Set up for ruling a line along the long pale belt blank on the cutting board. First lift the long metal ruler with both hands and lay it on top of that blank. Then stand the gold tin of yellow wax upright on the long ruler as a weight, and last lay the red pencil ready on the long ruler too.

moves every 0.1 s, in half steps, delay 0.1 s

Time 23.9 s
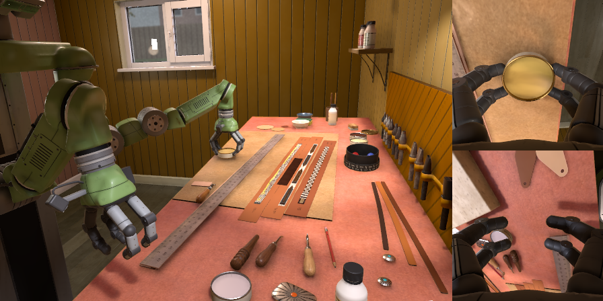C517 R457583372523597488424526560049t518467632i518532632m482532632r482467632e387566409 L501602577500600500408500538060t519539642i518463638m482465636r482538638e434560545

L519454488
L515470490
L507484496
R497498500
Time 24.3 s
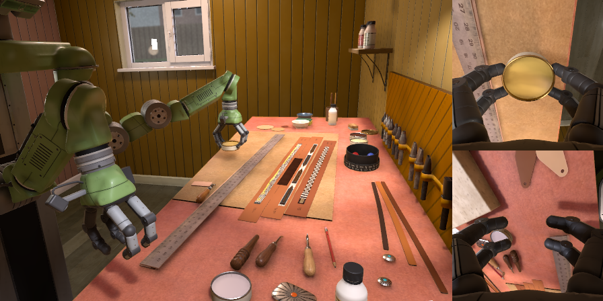C517 R457583371523597488424526560049t518467632i518532632m482532632r482467632e387566409 L505596575500600500408500538060t519539642i518463638m482465636r482538638e437555545

hold
hold
L506496495
L518496490
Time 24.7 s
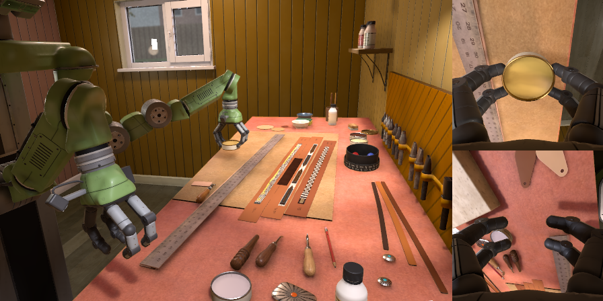C517 R457582372523597488424526560049t518467632i518532632m482532632r482467632e387566409 L505595576500600500408500538060t519539642i518463638m482465636r482538638e437555546

L535496482
L553498475
L569496469e556480494
L579498465500500497500e560472490
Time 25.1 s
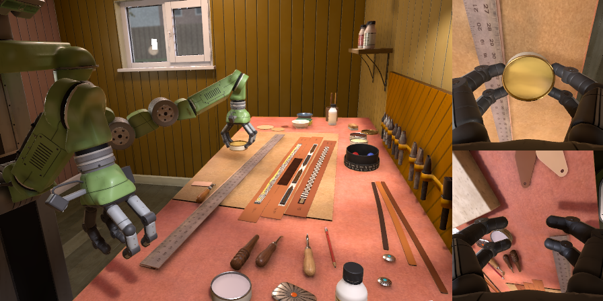C517 R457582372523597488424526560049t518467632i518532632m482532632r482467632e387566409 L514595571499600500408499538060t519539642i518463638m482465636r482538638e444553545

Re501498499 L570508468t499487497i500516496r500482495e556484491
L553520475
L528530486
L507534493
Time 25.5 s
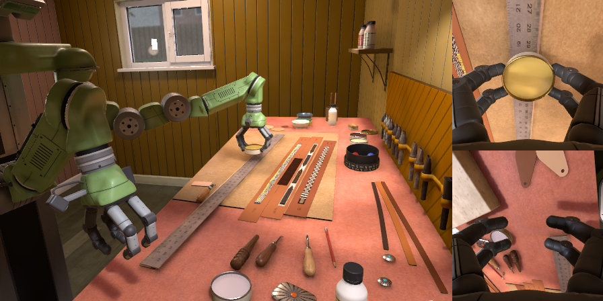C517 R458582371523597488424526560049t518467632i518532632m482532632r482467632e387565409 L528599566499600500408499538060t519539642i518463638m482465636r482538638e455549544

L497528497
L497516500
L497506500
hold
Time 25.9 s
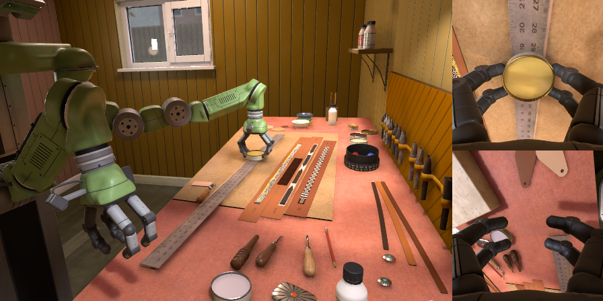C517 R457582372523597488424526560049t518467632i518532632m482532632r482467632e387565409 L529604565500600500408500538060t518539642i518463638m482465636r482538638e455554543

hold
Lt500493499i500508499m500509499r500491499
Lt500501500i500501500m500501500r500499500
Lt500501501i500499501m500499501r500501501
Lt500500502i500499503m500499503r500501503
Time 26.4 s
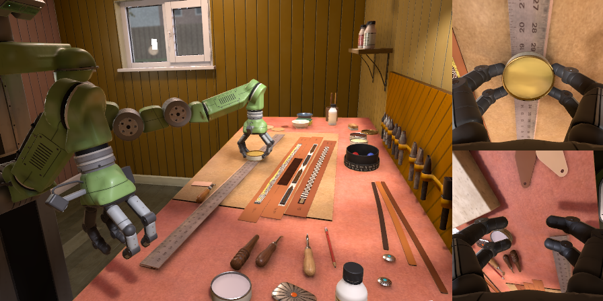C517 R457582371523597488424526560049t518467632i518532632m482532632r482467632e387565409 L529604565500600500408500538062t519540642i518462639m482464637r482538639e455554543

Lt500500503i500498504m500498504r500502504
Lt500503505i500498505m500498505r500502505
Lt500509504i500493506m500491508r500507505
Lt500507502i500493504m500492506
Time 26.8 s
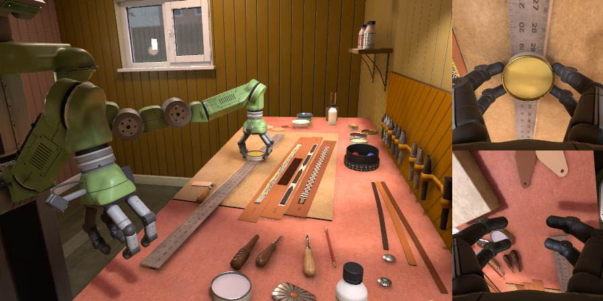C517 R457582371523597488424526560049t518467632i518532632m482532632r482467632e387565409 L529604565500600500408500538067t519542646i518459643m482461641r482542643e455554543

L496494498t500503499m500494503
L496488498
L496478498
L499466499
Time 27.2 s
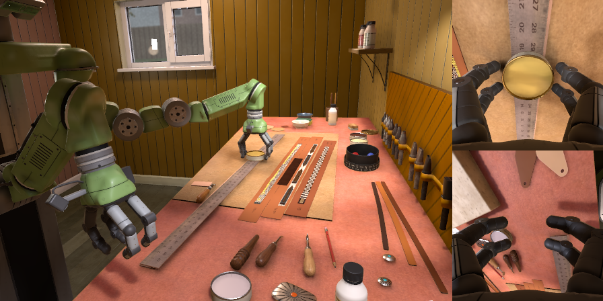C517 R457582372523597488424526560049t518467632i518532632m482532632r482467632e387565409 L529604565500600500408500538080t519548647i518452647m482452647r482548646e455554543

L499458499
L496450498
L496452498
L496464498
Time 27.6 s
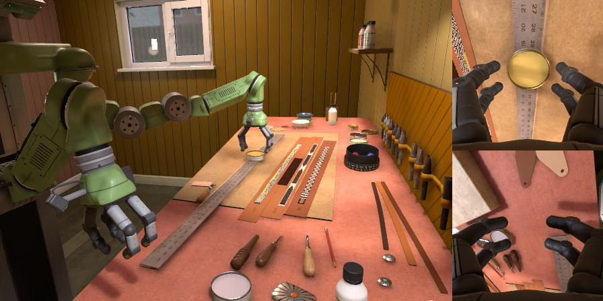C517 R457582372523597488424526560049t518467632i518532632m482532632r482467632e387565409 L529596565501600500408501538080t519548647i518452647m482452647r482548646e456548544

L496480498
hold
hold
L497498500
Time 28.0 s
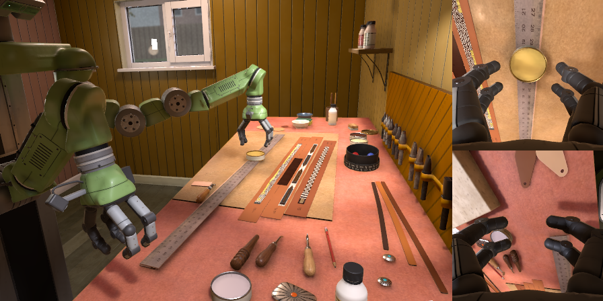C517 R457582372523597488424526560049t518467632i518532632m482532632r482467632e387565409 L529591565500600500408500538080t519548647i518452647m482452647r482548646e456545544

hold
hold
L500500497506504500500
L506504498514508501500
L510506496523514501500
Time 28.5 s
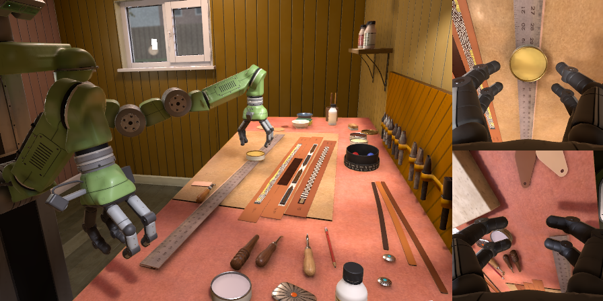C517 R457582372523597488424526560049t518467632i518532632m482532632r482467632e387565409 L529591565500600503408499540080t519548647i518452647m482452647r482548646e456545543

L517508495530520500500
L526506493540526500500e510508454
L535498488550534499500
L545488479558540499500
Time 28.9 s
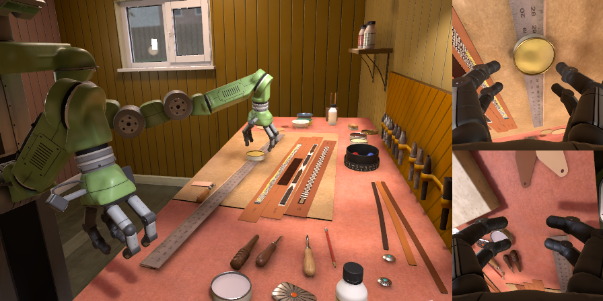C517 R458582372523597488424526560049t518467632i518532632m482532632r482467632e387565409 L535593565502596527416487553080t519548647i518452647m482452647r482548646e458546536

L556476464565548498500
L570456443574554496500
L580436416581562495500
L587416378588568494500e489524400
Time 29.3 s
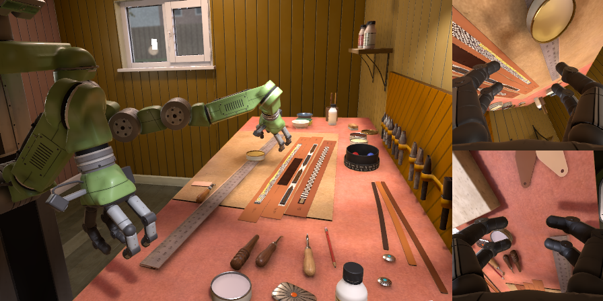C517 R458582371523597488424526560049t518467632i518532632m482532632r482467632e387565409 L549586557521572566438457566080t519548647i518452647m482452647r482548646e459551521

L586400331595574493500e478524397
L576388278598580491500
L557386223603584489500
L528388184607586485500
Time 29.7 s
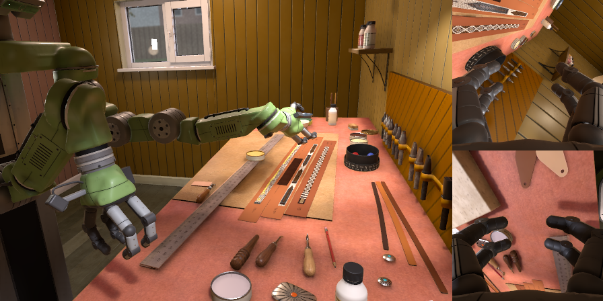C517 R457583371523597488424525560049t518467632i518532632m482532632r482467632e386565409 L568562518564518574469417547080t519548647i518452647m482452647r482548646e455556499

L499402181606582484500e454532418
L485418223600572484500e467518444
L491434287593562485500e485506474
L503458343587552490500e500498497
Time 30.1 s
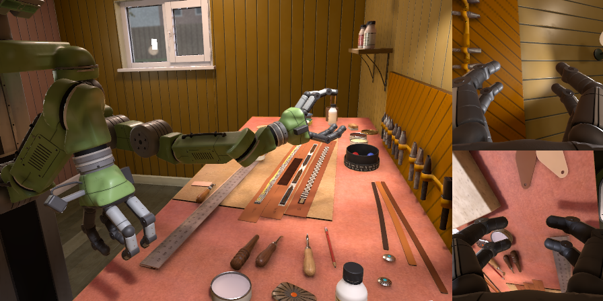C517 R457583371523597488424525560049t518467632i518532632m482532632r482467632e386565409 L569541454593470524471404492080t519548647i518452647m482452647r482548646e446561482

L510480382585544494500e509490510
Re503502497 L510506403584538498500e513488515
L506530420582534502500
L503550434583530507500
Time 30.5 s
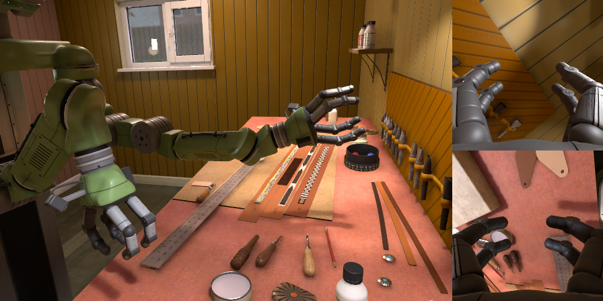C517 R457583371523597488424525560049t518467632i518532632m482532632r482467632e386565409 L572539427592468476460425448080t519548647i518452647m482452647r482548646e447559482

L500566452580528509500
L497576473576524513500
L495586491571520514500e512486513
L494584508569516514500e512498513
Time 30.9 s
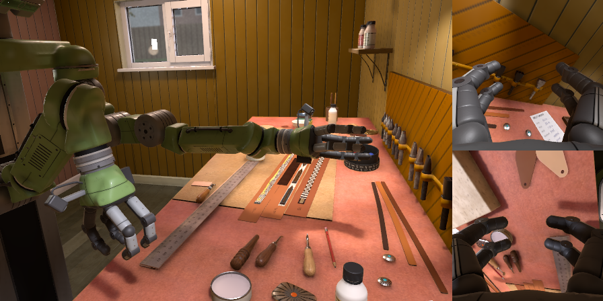C517 R457583371523597488424525560049t518467632i518532632m482532632r482467632e386565409 L572555416586498449452460422080t519548647i518452647m482452647r482548646e449554485

L496586522563512517500e512496511
L494574532557510516500e511486509
L490570540551508516500e511486509
L490558543544506514500e509486508
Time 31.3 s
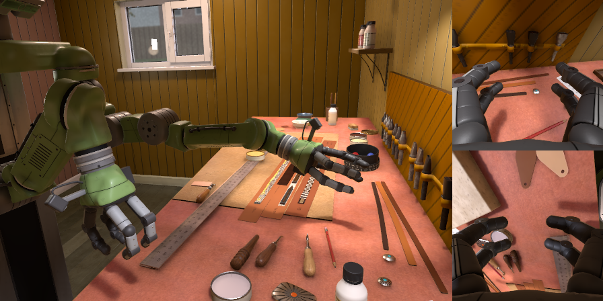C517 R457582371523597488424526560049t518467632i518532632m482532632r482467632e387565409 L571574421580531448448493415080t519548647i518452647m482452647r482548646e451554487

L490548540539504514500e510488505
L491538538532502512500e508488503
L494528532525502507500
L494518524517502504500
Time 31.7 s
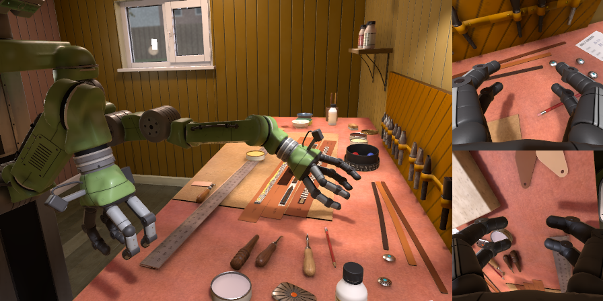C517 R457582371523597488424525560049t518467632i518532632m482532632r482467632e386565409 L570585429575550457445511417080t519548647i518452647m482452647r482548646e452552489

L495510515508500503500
hold
hold
hold
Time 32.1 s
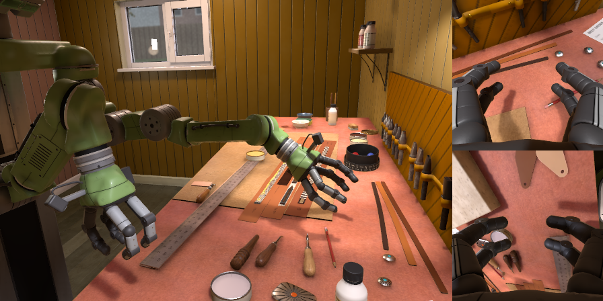C517 R457583371523597488424525560049t518467632i518532632m482532632r482467632e386565409 L569587432574554460445514418080t519548647i518452647m482452647r482548646e452551489

hold
hold
L496498504
hold
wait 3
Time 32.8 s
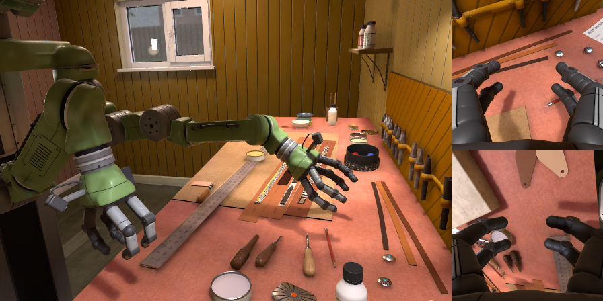C517 R457583371523597488424525560049t518467632i518532632m482532632r482467632e386565409 L569587432574554460445514418080t519548647i518452647m482452647r482548646e452552489

L499506501e506512498
L501518501e507518496
L504534502
L506540500
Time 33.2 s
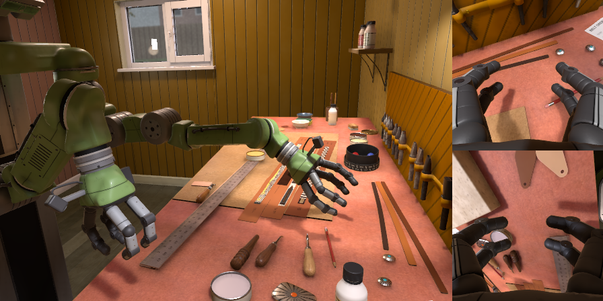C517 R457583371523597488424525560049t518467632i518532632m482532632r482467632e387566409 L570590432574554460445514418080t519548647i518452647m482452647r482548646e453554489

L503544500
L501536501
L499528501
L496520501
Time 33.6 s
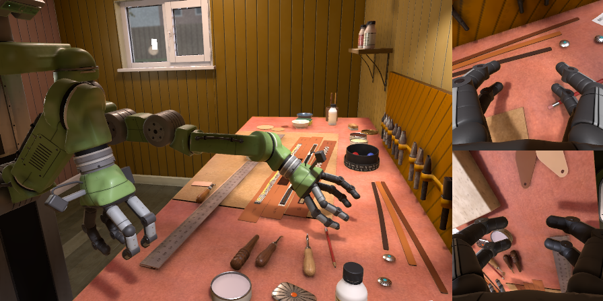C517 R457582371523597488424525560049t518467632i518532632m482532632r482467632e387566409 L571600432574554460445514418080t519548647i518452647m482452647r482548646e455556489

L491514505501500501500
L485510508
L482504510503500503500
L479500513504500504500
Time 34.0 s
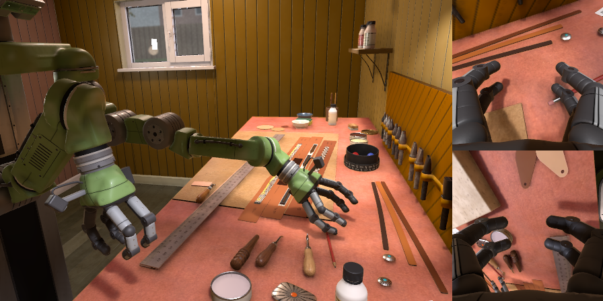C517 R457583371523597488424525560049t518467632i518532632m482532632r482467632e387566409 L570602432573555460445514418080t519548647i518452647m482452647r482547646e454558489

L478500514502500506500r500501500
L478500514502500506500
L479500513504500504500
L482500510504500504500
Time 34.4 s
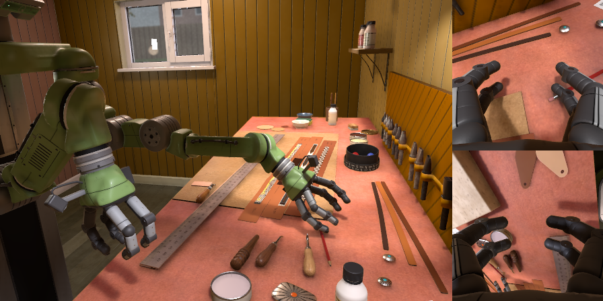C517 R457582371523597488424525560049t518467632i518532632m482532632r482467632e387566409 L566602435571559461444514418080t519548647i518452647m482452647r482548646e451560490

L490500506
hold
L497500503
hold
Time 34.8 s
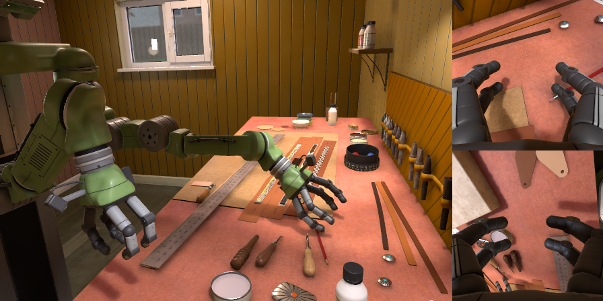C517 R457583371523597488424525560049t518467632i518532632m482532632r482467632e387566409 L564602436570561462444514418080t519548647i518452647m482452647r482548646e450560491

hold
hold
L499494501t500497500i500502500m500502500r500497501
L499486501t500492495i500508495m500508495r500491494e503502497
L499472499t500489490i500511490m500511490r500488489
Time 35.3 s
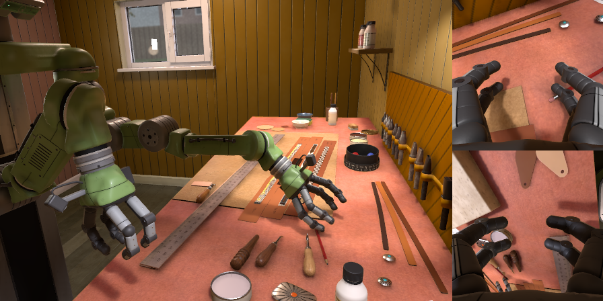C517 R457583371523597488424525560049t518467632i518532632m482532632r482467632e387566409 L564602436570561462444514418073t519544646i518456646m482455646r482544646e450560491

L497462497499504499500t500490488i500512485m500512485r500488485
L493470493497512500500t500489489i500511489m500511489r500490490
L488486489497518500500t500492493i500510494m500511494r500490495
L485498486497524500500i500510498m500510498r500490498
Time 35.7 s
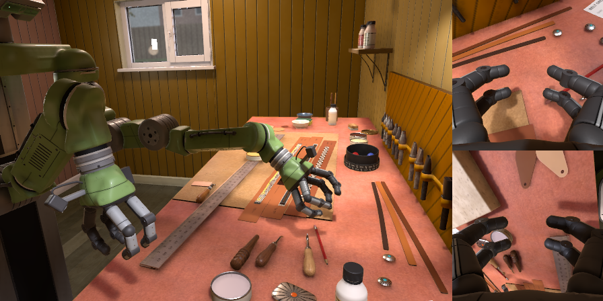C517 R457582371523597488424526560049t518467632i518532632m482532632r482467632e387566409 L564597434568560458439513422045t519531633i518470632m482470632r482530632e450559492

L485502486496526498500t500497499i500510499m500510499r500489499
L484504485496526498500t500495499i500506499m500506499r500494499
L483504483496526498500t500494500i500505500m500505500r500495500
L483504483497526500500t500493500i500504500
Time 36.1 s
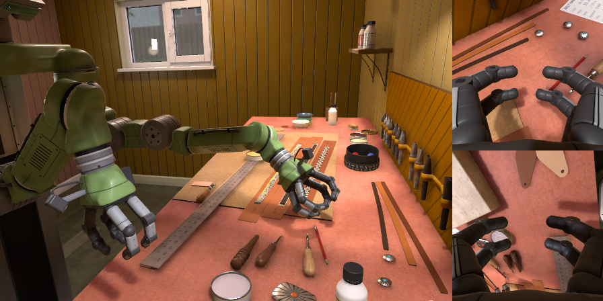C517 R457583371523597488424525560049t518467632i518532632m482532632r482467632e387566409 L560597429558558443424512436028t519524630i518480631m482480631r482519630e452560494

L482504486497526500500t500496500
L482504486496524501500t500496500
L485504486496522501500t500500499i500502499m500502499r500498499
L487502488497520500500t500498499i500505498m500506498r500495498
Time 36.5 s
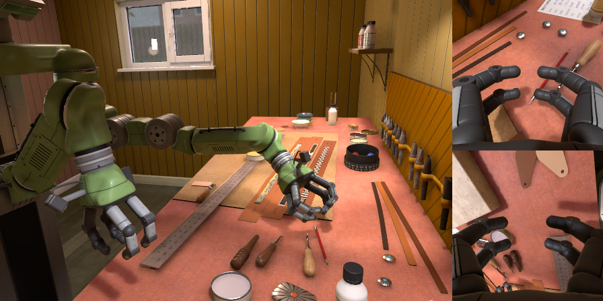C517 R457582371523597488424526560049t518467632i518532632m482532632r482467632e387566409 L557599426546557432414511450020t519519630i518483631m482482631r482517630e455559495

L488502492499516499500t500499500i500501500m500501500r500499500
L490502495497512500500t500498501i500498501m500499501r500502501
L493498498
L494498500500502500500
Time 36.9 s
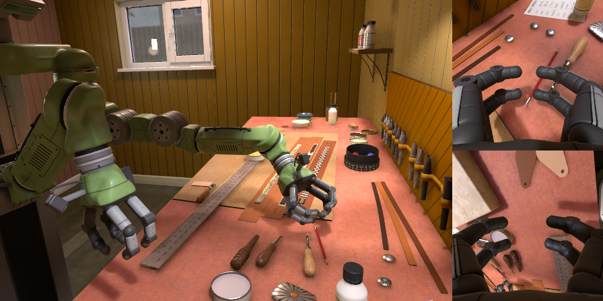C517 R457582371523597488424526560049t518467632i518532632m482532632r482467632e387566409 L556599424541556428410510458018t519518631i518484630m482484631r482516630e457558495

Lm500499500
hold
hold
L494506502
L494514502
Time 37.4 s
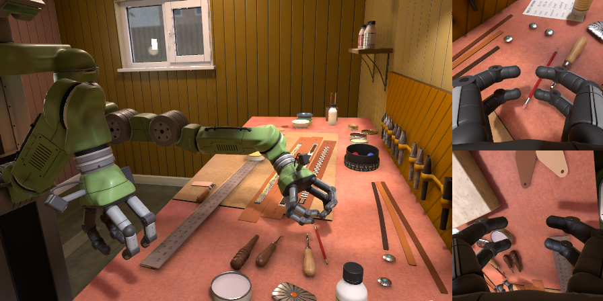C517 R457583371523597488424525560049t518467632i518532632m482532632r482467632e387566409 L555600424540556428410511458018t519517631i518483631m482483631r482517631e457557495

L493522501497498500500
L493526501
L494524502
L497514503
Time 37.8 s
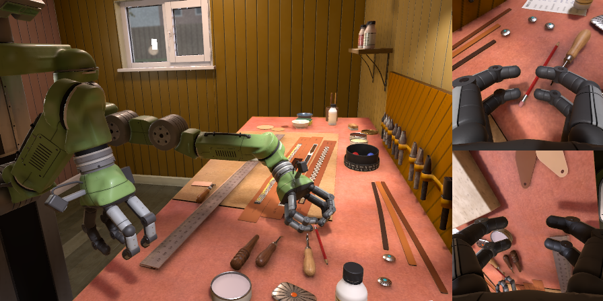C517 R457583371523597488424525560049t518467632i518532632m482532632r482467632e387566409 L555605424541555427410510457018t519517631i518483631m482483631r482517631e456560495

L497506503
hold
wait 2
Lt500495500i500505500m500505500r500495500
hold
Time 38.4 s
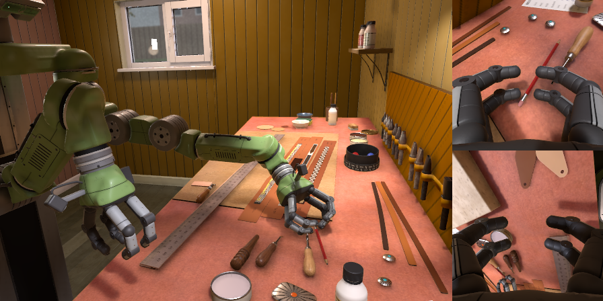C517 R457582371523597488424526560049t518467632i518532632m482532632r482467632e387566409 L555606424541555427410510457018t519517631i518483631m482483631r482517630e457561495

Lt500495500i500505500m500505500
Lt500497500i500505500m500505500r500495501
Lt500497500i500505500m500505500
Lt500497500i500505500m500505500r500495501
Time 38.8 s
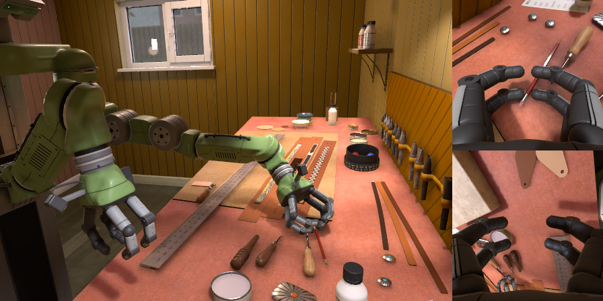C517 R457582371523597488424526560049t518467632i518532632m482532632r482467632e387566409 L555606424541555427410510457007t519511631i518489631m482488631r482512630e457561495

Lt500496500i500505500m500506500r500495500
Lt500496500i500504500m500500499r500500499
Lt500496500m500499499r500500499
Lt500499499i500503498m500504498r500496498
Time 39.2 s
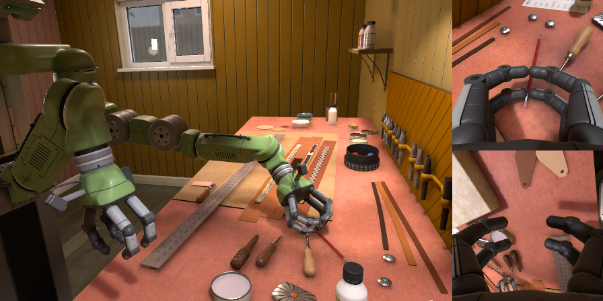C517 R457582371523597488424526560049t518467632i518532632m482532632r482467632e387566409 L555606424541555427410510457000t519507631i518494631m482492631r482510631e457561495

L496502501t500500498m500505498r500495498
Lt500499498i500504497m500506498r500494498
hold
hold
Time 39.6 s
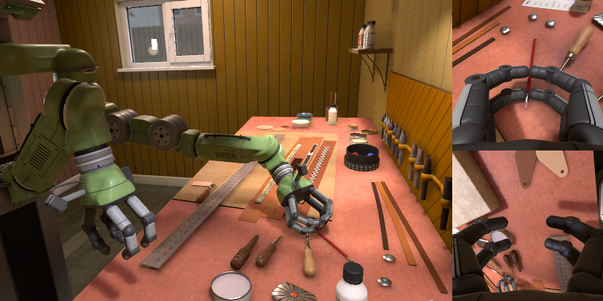C517 R457582371523597488424526560049t518467632i518532632m482532632r482467632e387566409 L555606424541555427410510457000t519507630i518494631m482492631r482509631e457561495

Lr500495498
L496498501
L496492501
L496484501
L497474503
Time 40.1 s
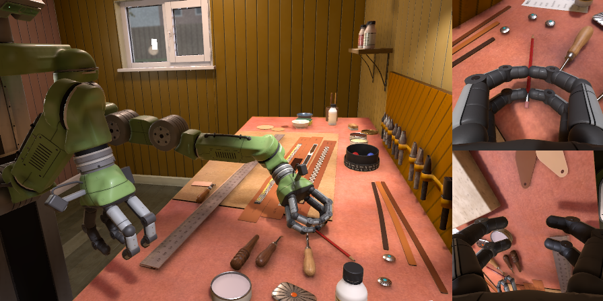C517 R457583371523597488424525560049t518467632i518532632m482532632r482467632e387566409 L555605424541555427410510457000t519507630i518495630m482493631r482509631e456561495

L496462504
L491452505
L485444508
L478446511
